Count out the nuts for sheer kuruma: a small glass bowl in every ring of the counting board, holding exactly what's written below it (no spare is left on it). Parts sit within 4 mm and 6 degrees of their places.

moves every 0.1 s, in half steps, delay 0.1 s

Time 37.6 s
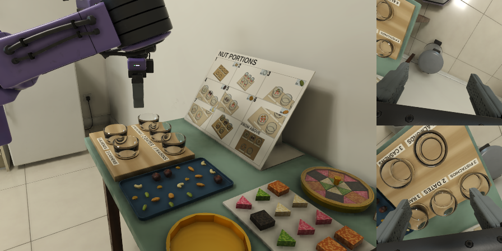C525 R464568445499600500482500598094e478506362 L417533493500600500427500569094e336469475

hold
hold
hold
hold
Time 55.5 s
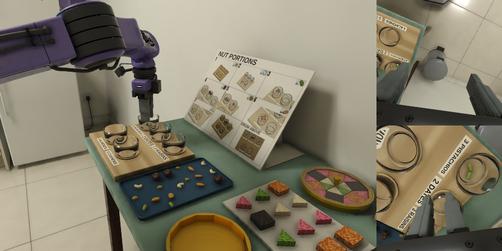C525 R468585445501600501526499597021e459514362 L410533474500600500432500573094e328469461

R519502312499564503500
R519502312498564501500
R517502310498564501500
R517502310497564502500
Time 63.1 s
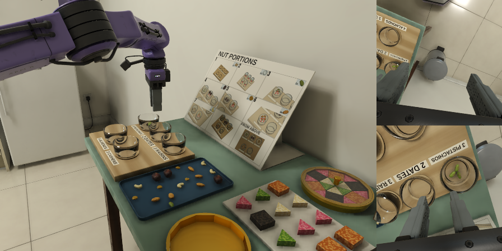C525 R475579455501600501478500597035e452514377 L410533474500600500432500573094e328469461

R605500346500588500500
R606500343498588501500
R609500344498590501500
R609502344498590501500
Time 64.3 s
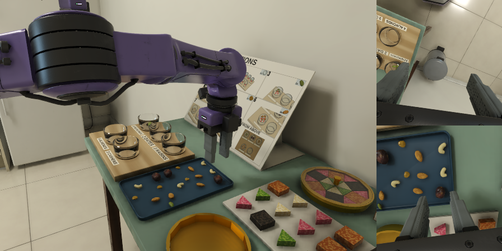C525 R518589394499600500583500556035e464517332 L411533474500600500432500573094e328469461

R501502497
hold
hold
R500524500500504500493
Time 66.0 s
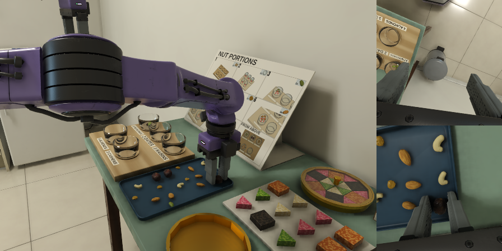C525 R518604394500600500586500552028e465523333 L410533474500600500432500573094e328469461

hold
R500500500
hold
hold
R498472501
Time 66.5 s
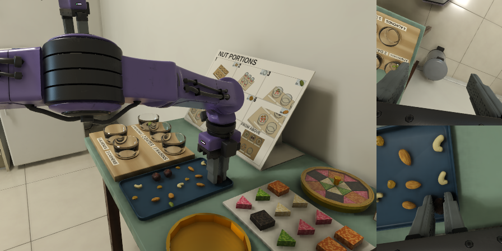C525 R518604394500600500586500552019e465523333 L410533474500600500432500573094e328469461

R497442502
R486410516
R471398536500496500500
R445414569500494500500
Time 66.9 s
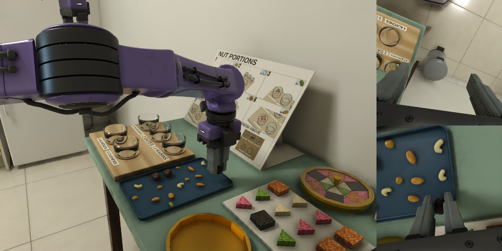C525 R518597394501600500586500552019e465520332 L410533474500600500432500573094e328469461

R424440599498490501500
R406468620498488501500
R398486630498488501500
R395496635501486502500
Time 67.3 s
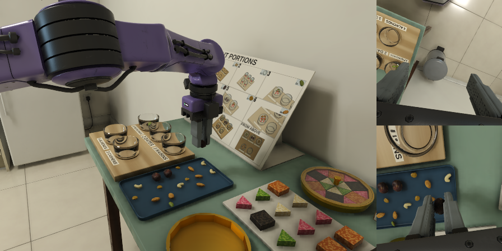C525 R506585410500600499583500556019e464514338 L410533474500600500432500573094e328469461

R393500636503486501500
R393500636503486501500
R397500631502488499500
R411500613500490500500
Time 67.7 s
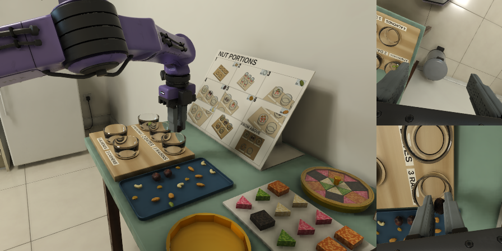C525 R490585431500600500578500562019e462513352 L410532474500600500432500573094e328469461

R430504591500492500500
R456524557
R476546530
R490562511503498501500
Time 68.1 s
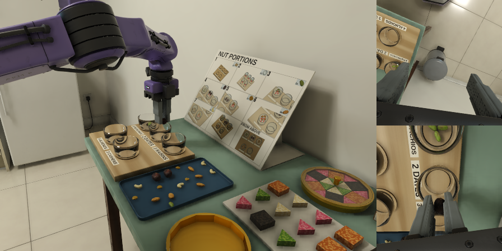C525 R479587445500600499576500565019e458514365 L410533474500600500432500573094e328469461

R497566502
R500550500
R500532500
hold
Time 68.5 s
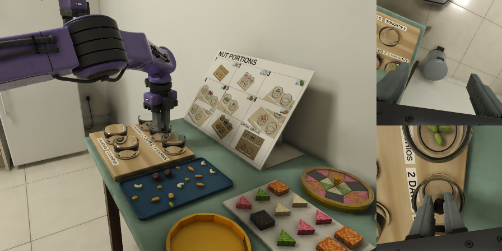C525 R478596446500600500575500566019e459519367 L410533474500600500432500573094e328469461

hold
hold
hold
R500500500500500500510
R500500500500500500506
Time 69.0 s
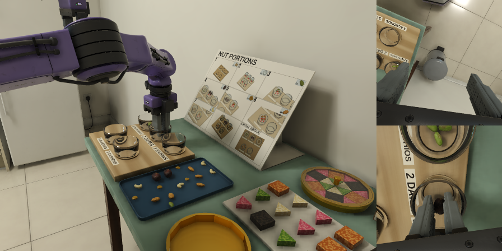C525 R478597446500600500575500566019e459520367 L410533474500600500432500573094e328469461

hold
R500500500
hold
hold
R500476500
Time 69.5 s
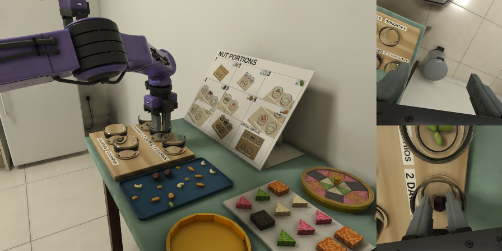C525 R478597446500600500575500566025e459520367 L410533474500600500432500573094e328469461

R499452498
R501432494500498500500
R501428483500494500500
R511446447500482500500
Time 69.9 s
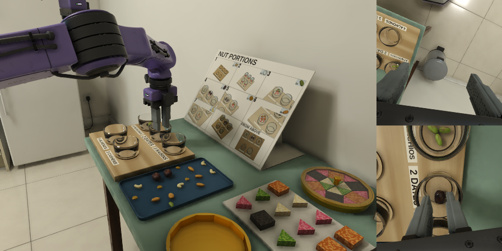C525 R479590445500600500575500566025e459517366 L410533474500600500432500573094e328469461

R521468403498468501500
R531488363498456501500
R536498338498448501516
R538508327500444500500
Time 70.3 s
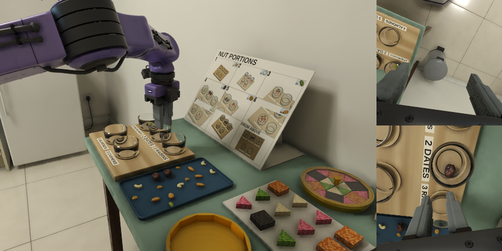C525 R482585431500600500563500578025e461512354 L410533474500600500432500573094e328469461

R536516327498442501500
R530524347498448501500
R522528376498458501500
R514524419498472501500
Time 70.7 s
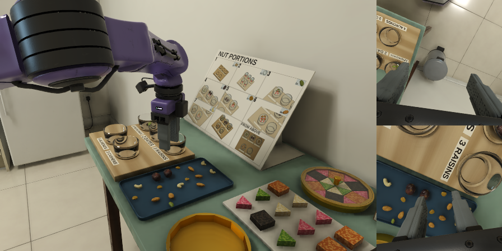C525 R487587405500600501538499593041e463512329 L410532474500600500432500573094e328469461

hold
hold
R501502494
hold
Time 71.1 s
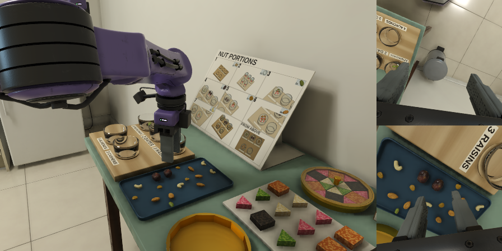C525 R489589398500600501529499596041e462514321 L410533474500600500432500573094e328469461

hold
R501524497500500500492
R499550498500498500500
R499574498
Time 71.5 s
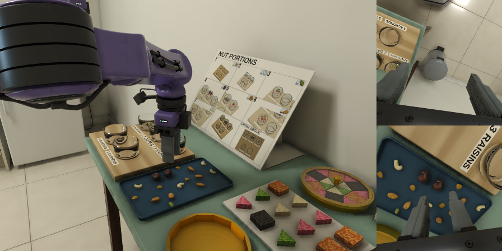C525 R489591397500600500529500596033e462514321 L410532474500600500432500573094e328469461

R500580500
R500562500
R500538500
R500518500
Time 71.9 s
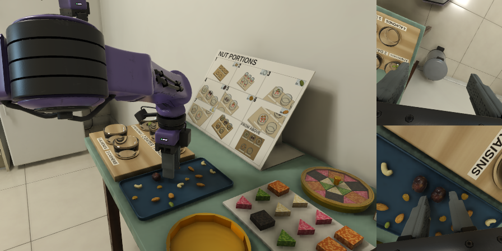C525 R489602397500600500528500596033e463518323 L410533474500600500432500573094e328469461

hold
hold
hold
hold
R500500500500500500484
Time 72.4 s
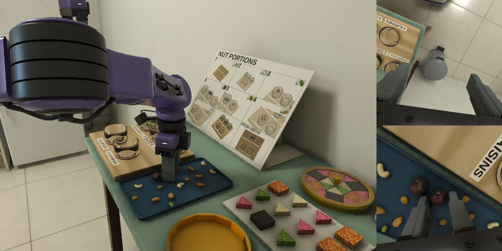C525 R489604397500600500528500596033e463519323 L410533474500600500432500573094e328469461

hold
hold
hold
hold
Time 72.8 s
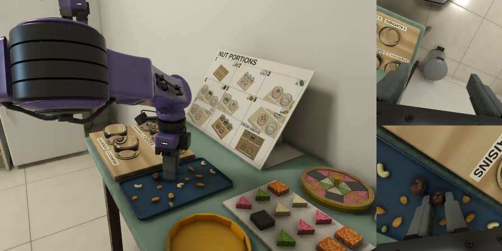C525 R489604397500600500528500596022e463519323 L410533474500600500432500573094e328469461

hold
R497466499500500500507e497496488
R496434505500502500500
R491402534500514500500
R482394571500528500500
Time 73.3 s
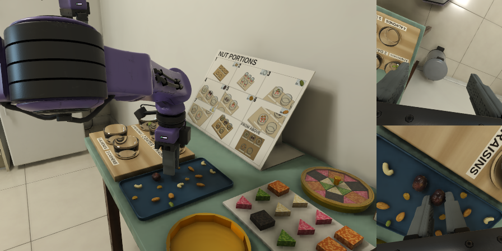C525 R489598398500600501529499596022e463518322 L410533474500600500432500573094e328469461

R472416618500546500500
R463448653500560500500
R458476675500568500500
R456492681500572500500
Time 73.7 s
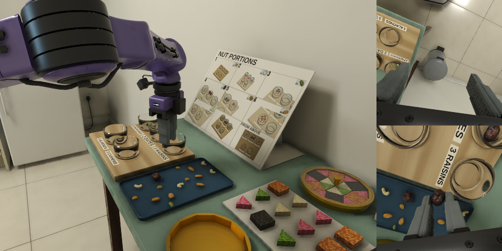C525 R486586412500600500547500588022e463512333 L410532474500600500432500573094e328469461

R457498676502570499500
R459504658502562499500
R470520612503544498500
R483540566503526498500
